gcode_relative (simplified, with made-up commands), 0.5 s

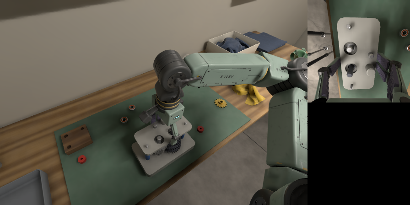R 571 45 974, 0 0 -100, 100 -1 0, 92. Base. Camera 369 227 1421, 54 -37 -75, -55 -83 1

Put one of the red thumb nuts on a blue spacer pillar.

G91 G1 X-0.8 Y-0.4 Z6.1 A0.0 B0.0 C0.0 S98.9
